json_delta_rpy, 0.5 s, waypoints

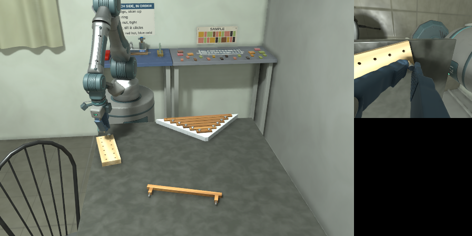R 352 -225 826, -19 16 -97, -74 63 24, 11. Base. Camera 1700 -596 1584, -77 43 -46, 48 88 0

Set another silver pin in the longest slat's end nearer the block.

{"arm": {"position": {"x": -6.7, "y": 196.0, "z": 12.2}, "rotation": {"roll": -0.7, "pitch": -1.1, "yaw": -0.1}, "grip": 0.00}, "base": {"forward": 0.0, "left": -0.1, "turn_left": 0.0}}
